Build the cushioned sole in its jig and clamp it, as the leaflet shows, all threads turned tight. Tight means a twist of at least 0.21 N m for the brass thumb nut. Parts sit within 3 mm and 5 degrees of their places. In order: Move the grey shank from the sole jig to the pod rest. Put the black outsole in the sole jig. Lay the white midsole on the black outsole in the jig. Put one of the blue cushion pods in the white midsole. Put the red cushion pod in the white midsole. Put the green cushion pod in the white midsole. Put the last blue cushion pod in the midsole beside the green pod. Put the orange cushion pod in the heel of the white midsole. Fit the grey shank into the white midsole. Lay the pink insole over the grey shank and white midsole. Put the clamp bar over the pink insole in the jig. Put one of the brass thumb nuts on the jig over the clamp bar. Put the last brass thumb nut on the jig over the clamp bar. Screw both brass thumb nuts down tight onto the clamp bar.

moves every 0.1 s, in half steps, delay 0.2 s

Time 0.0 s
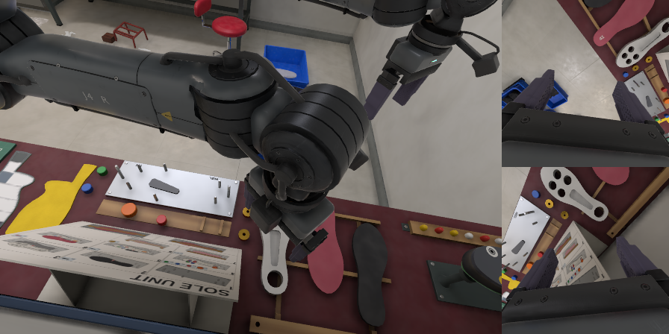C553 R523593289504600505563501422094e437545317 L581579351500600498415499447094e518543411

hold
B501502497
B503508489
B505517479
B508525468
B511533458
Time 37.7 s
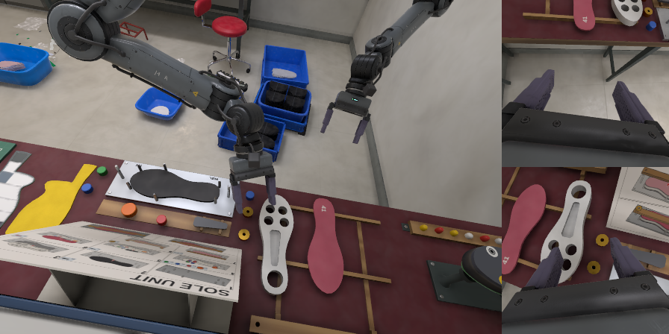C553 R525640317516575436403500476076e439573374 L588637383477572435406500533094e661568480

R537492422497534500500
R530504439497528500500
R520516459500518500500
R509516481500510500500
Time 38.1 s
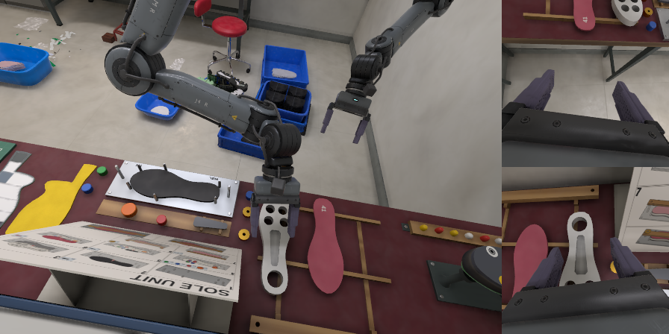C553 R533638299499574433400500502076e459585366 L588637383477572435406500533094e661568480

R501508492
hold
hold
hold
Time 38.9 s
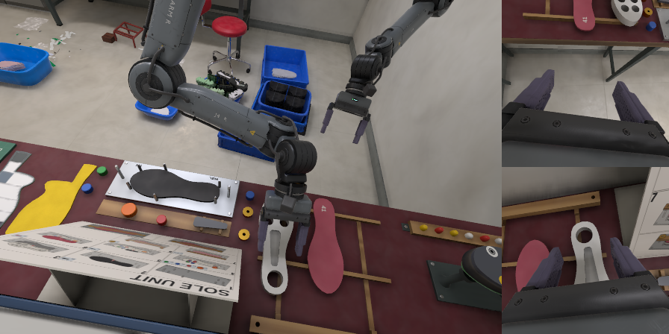C553 R535646295494574433400500509076e465588369 L588637383477572435406500533094e661568480

R499542498
R501530502
R501516502
hold
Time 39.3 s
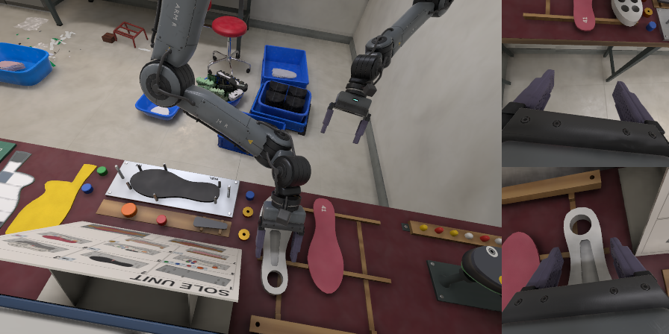C553 R535655295494575434400500509076e468590372 L588637383477572435406500533094e661568480

hold
R498500501500500500460
R500500500500500500460
R500500500500500500460
hold
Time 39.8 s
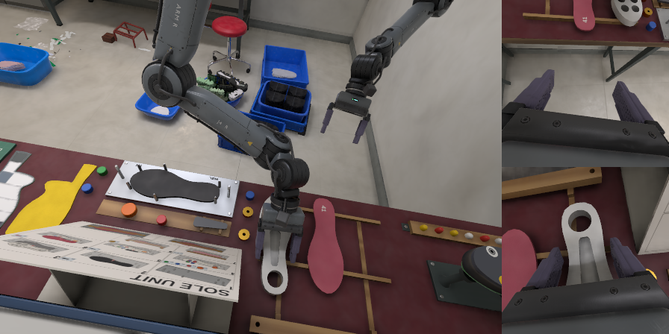C553 R535657295494575434400500509076e468590372 L588637383477572435406500533094e661568480

R500500500500500500460
R500500500500500500460
R500500500500500500490
R500500500500500500490
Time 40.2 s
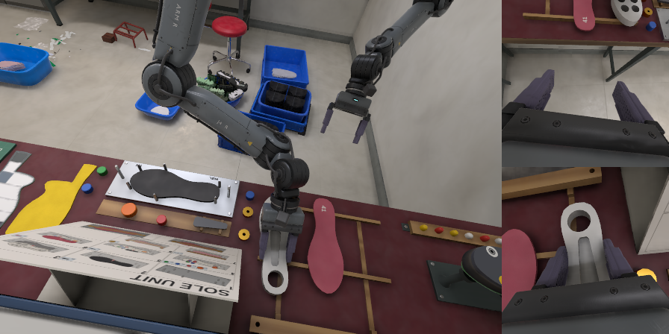C553 R535657295494575434400500509056e468590372 L588637383477572435406500533094e661568480

R500500500500500500490
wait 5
R498462501
R497424502500498500500
R490406510500492500500e458474479
R482406523500484500500e441468486
R469428539500476500500e415458512
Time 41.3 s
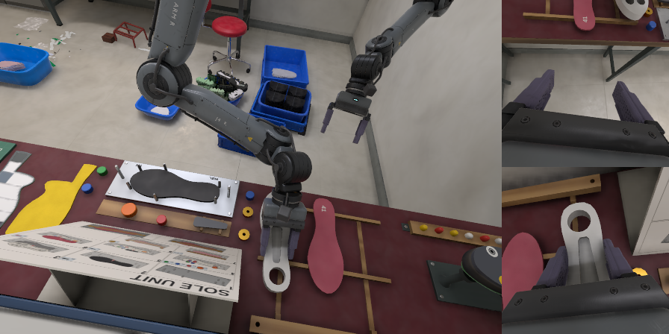C553 R535646296495575434400500507056e462587369 L588637383477572435406500533094e661568480

R457454550500468500500e394448541
R455476557498464501500e390436557
R456492559497462500500
R458500558499462498500
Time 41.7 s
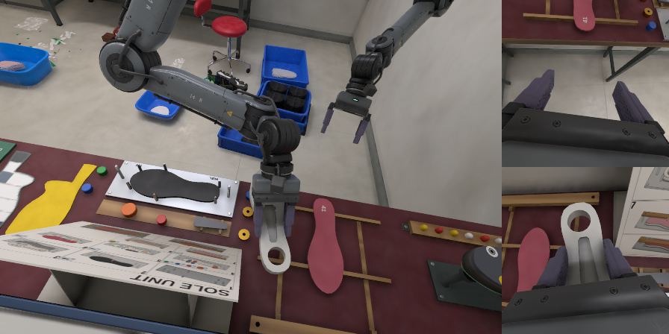C553 R526632307510575434401499484056e441576375 L587637383476572435406500534094e661568480

R455500557502462499500
R454500553503462500500e430384471
R455502550500462500500e448384459
R452502547500464500500
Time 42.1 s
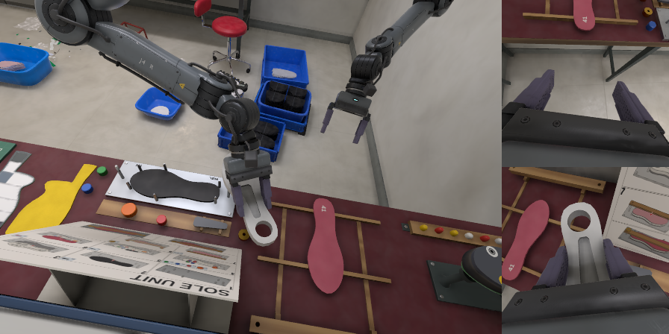C553 R518631318527574439409500459056e423552375 L588637383476572435406500534094e661568480

R452500542500464500500e492378407
R454500538500462500500e523382378
R453500534500462500500
R451500531500464500500e550424402
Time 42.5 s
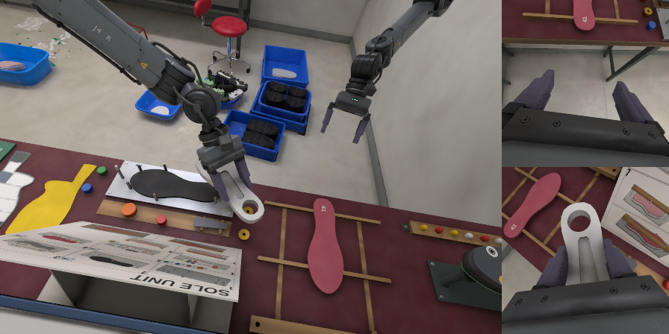C553 R507632328544574449424500435056e421526355 L588637383477572435406500533094e661568480

R447500528498464501500e542442438 Le500500500
R445500522498462501500e526454464 Le502500499
R445500520500462500500e518460480
R445500520500464500500e510468490
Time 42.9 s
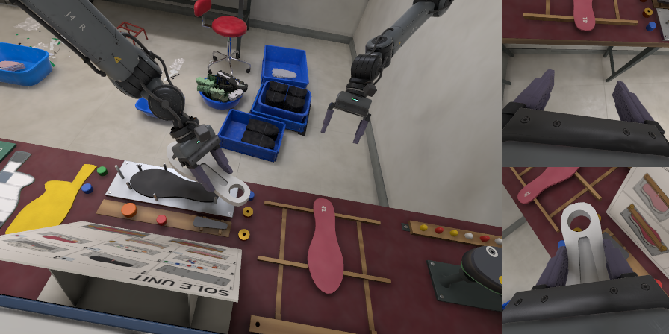C553 R496632335556574463446500416056e430512340 L588637383477572435406500533094e661568480

R446506521501464502500e506480495
R446524521501464502500
R451544518500466500500
R468556513500478500500
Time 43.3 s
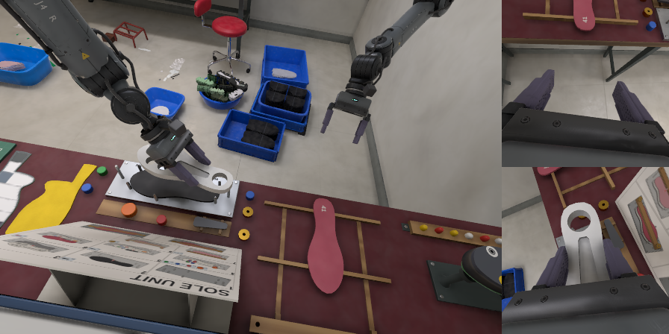C553 R484632339564575481471500404056e431508338 L588637383477572435406500533094e661568480

R486556508500492500500
R495538503
R497516500500498503500
R498504497
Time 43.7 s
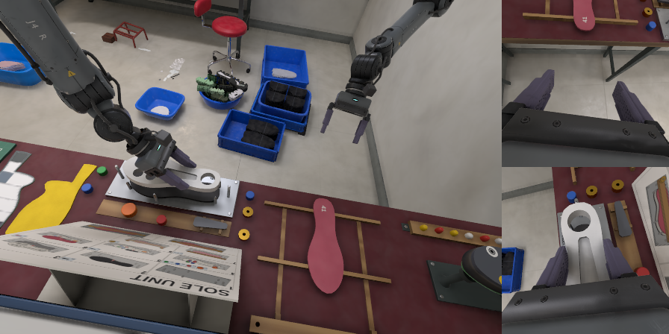C553 R478645342567574490485500401056e425517346 L588637383477572435406500533094e661568480

R502502499500500500500
R501500502
hold
R499500498
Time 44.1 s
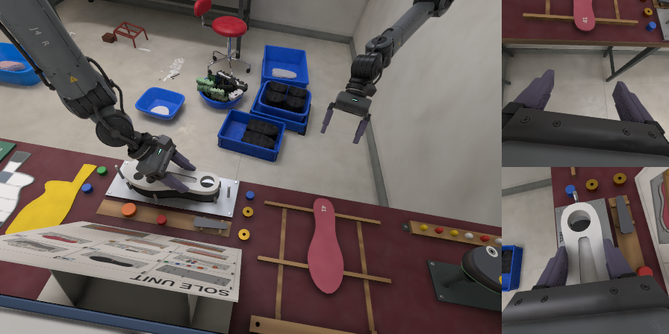C553 R478645342566574490485500401056e425517346 L588637383477572435406500533094e661568480

R500512500
R502524503
R502528503
R500528500
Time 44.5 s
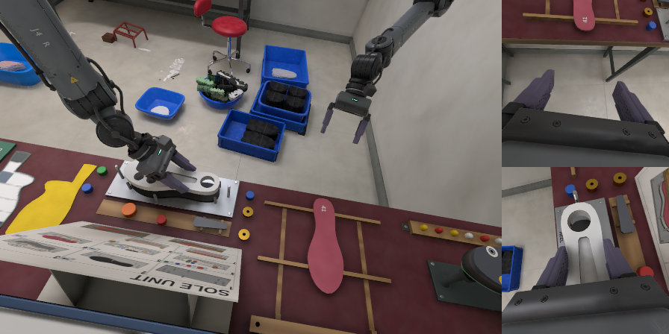C553 R478647342566574490485500401056e424520348 L588637383477572435406500533094e661568480

R498528501
R501528502
R500518500
hold
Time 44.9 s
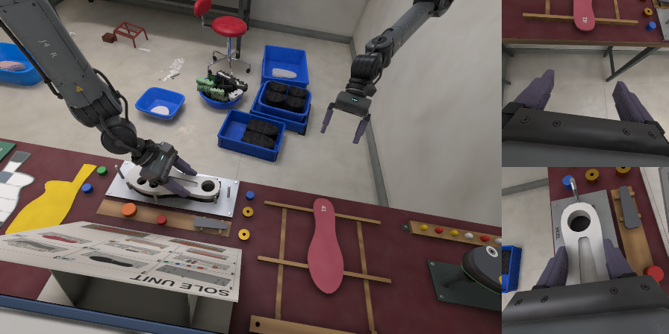C553 R478653342566574490485500401056e422526354 L588637383477572435406500533094e661568480

hold
hold
R500500500500500500512
hold
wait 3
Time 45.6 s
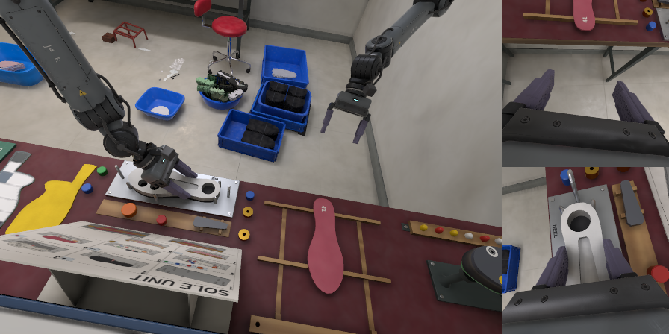C553 R478655342566574490485500401056e421527354 L588637383477572435406500533094e661568480

hold
hold
hold
R511466502500498500500 L526490489
R527434503500494500500 L552482477
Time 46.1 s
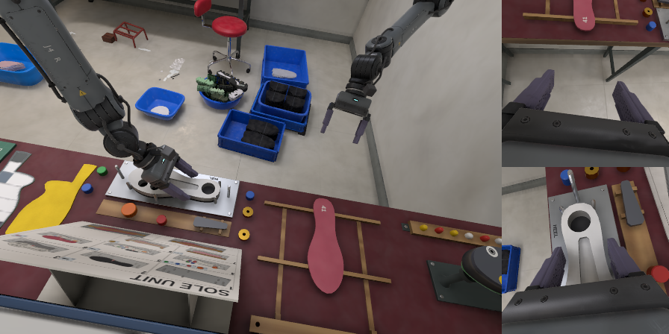C553 R478655342566574490485500401068e421527354 L588637383477572435406500533094e661568480

R556432502499486498500 L571476469499500498500
R582442508500480497500 L577474467
R594448514500476497500 L579472470
R596452510500474497500 L577476470
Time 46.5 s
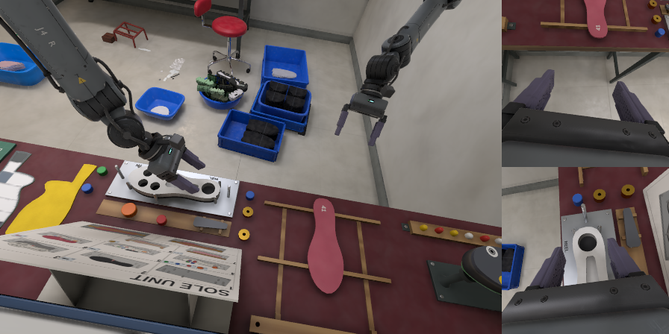C553 R489641343567574496495500400068e427515344 L601632377477572434406501533094e667560479

R594454511500474497500 L560492474
R591458511500476497500 L539508482
R574478511500480497500 L519512492
R552498507502486499500 L508506497
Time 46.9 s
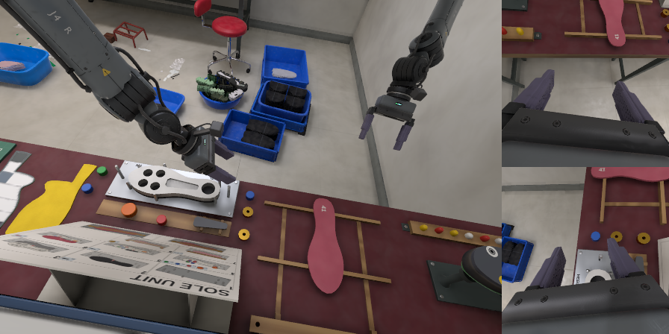C553 R510631346568573509514499401068e429512341 L615630371477572434406500533094e671554478

R528504505502492499500
R510502500
R502500499
hold
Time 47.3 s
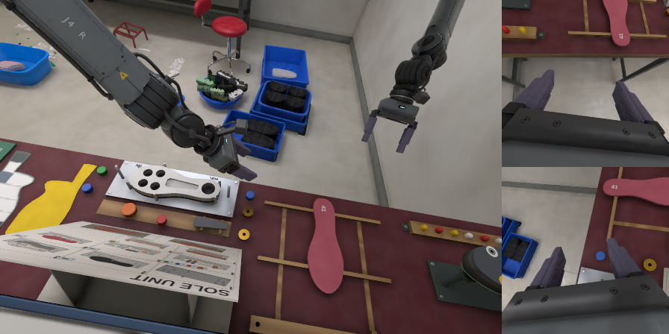C553 R518631347568572514521500402068e425520346 L616631371477572434406500533094e671554477

hold
hold
B500500496
B500500490
R500500500 B500500483
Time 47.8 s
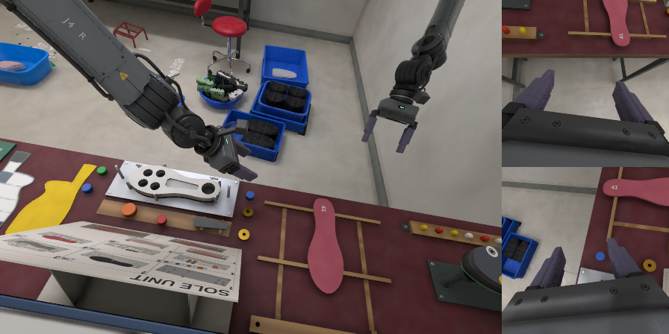C553 R517631347568572514520500402068e425520347 L616631371477572435406500534094e672554477

B500500475
B500500468
B501500461
B501499455
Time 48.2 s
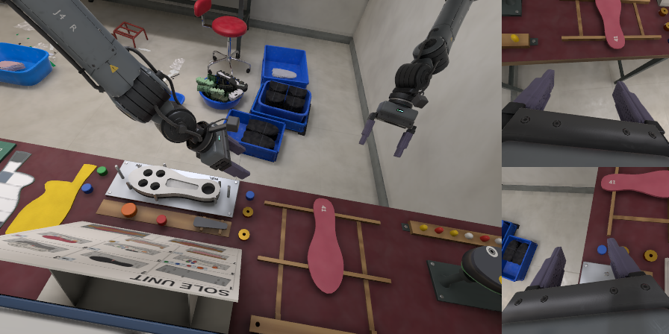C553 R511631349569572509513500401068e419520355 L611631366472572436409500541094e674554467

B500499449
B500500444
B501500439
B501500434
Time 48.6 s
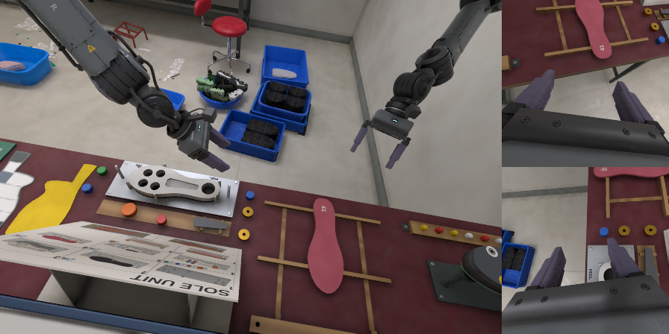C553 R498631354569572498498500400068e408520375 L599631355463572441416500554094e678554446

B501500429
B500500426
B500500423
B501500421
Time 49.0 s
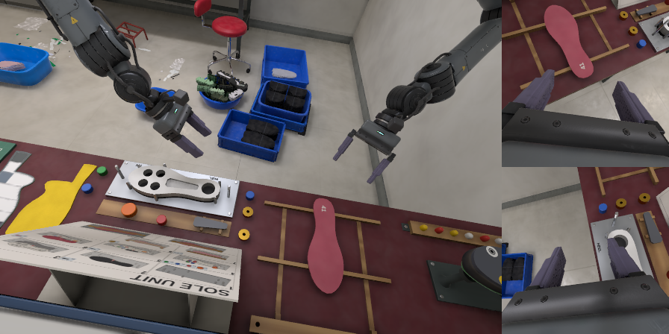C553 R482631365568572484476500403068e398520405 L581631345451572451429500571094e677554417

B501500419
B501500418
B501500417
B501499417
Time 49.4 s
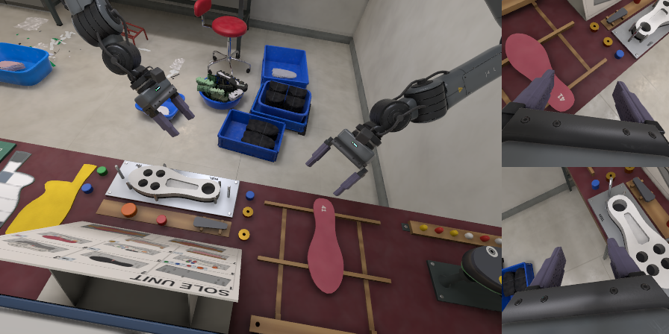C553 R467631382561572467453500412068e396520441 L558631338440572464449501586094e669554384

B501499419
B500500421
B500500423
B501500425
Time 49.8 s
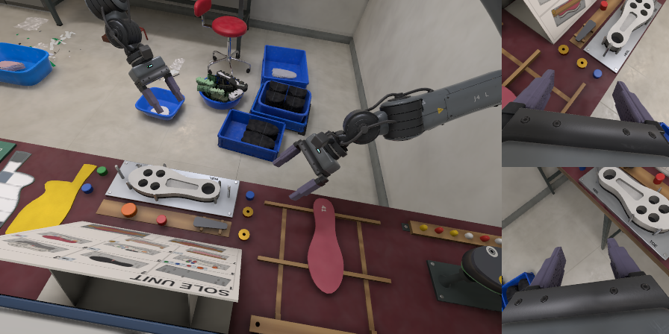C553 R456631402551572453433500426068e402520477 L533631336433572480472500596094e652554353

B501500429
B501500433
B500500437
B500500442
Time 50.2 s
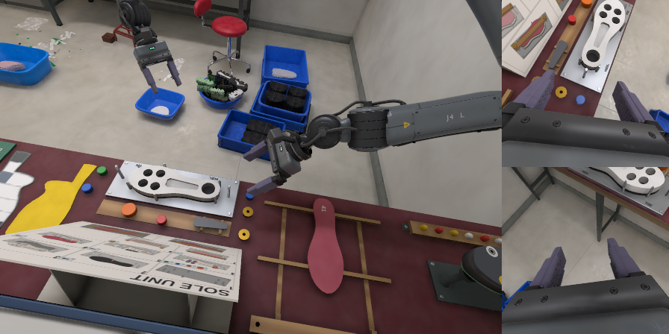C553 R451631422540572443418500443068e415520507 L511631341431572496494500600094e631554331

B501500448
B501500454
B500500460
B500500467
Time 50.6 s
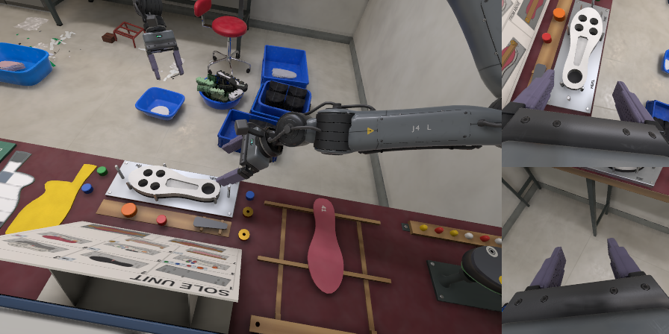C553 R450631437530572437410500457068e428520526 L496631347431572507511501599094e613554317

B500500474
B500500480
B500500487
hold
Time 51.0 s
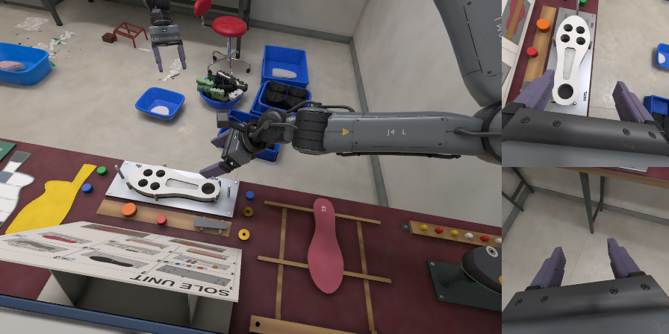C553 R451631444524572435406500465068e437520536 L489631351432572513519500598094e603554312

hold
hold
hold
hold
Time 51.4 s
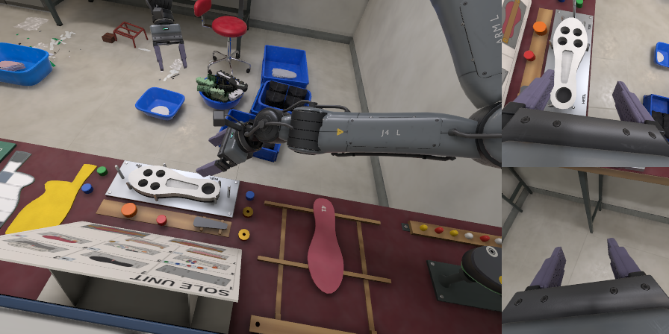C553 R451631445524572435406500466068e437520537 L489631351432572513520500598094e602554311

R519504472500500500477 L513492473500500500460
R538508440 L529484445500500500460
R553510420497500500500 L543478422500500500460
R555508416 L542476418
R554508414 L539476418
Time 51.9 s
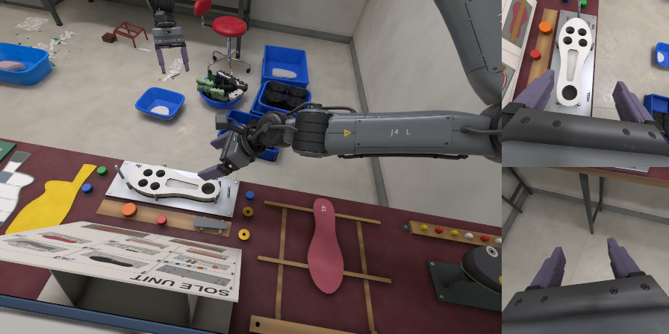C553 R456632437524572434406500466067e447536540 L493629344432572513520500598094e607546309

R556508413499500498500 L541476416500500500460
R559510414 L543476415500500500470
R557510415 L539480420
R554510414497500500500 L530496439
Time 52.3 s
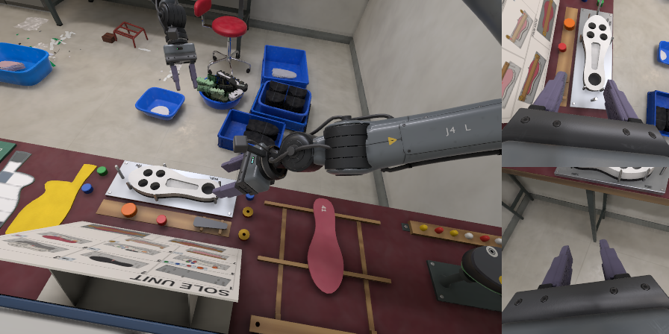C553 R469634418524571433406500466045e456560533 L502623325432572514520500598049e615533308

R554510414 L520510459
R555510416 L510512480
R555508416 L504506492
R555508416499500498500e544560427 L500502497
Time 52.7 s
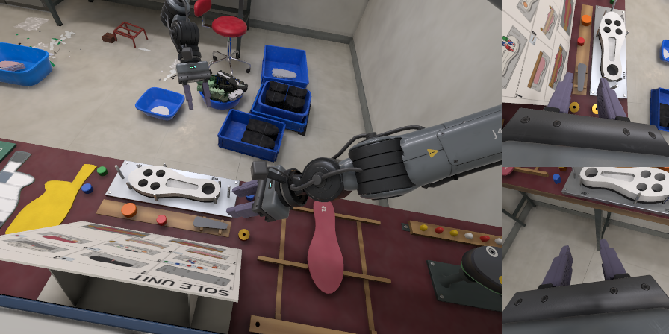C553 R483637396524570433406500466045e464578519 L508623313432572514520500598040e617529309

R555510416
R557510415497500500500
R556508413e510532421
R555508416e480520414
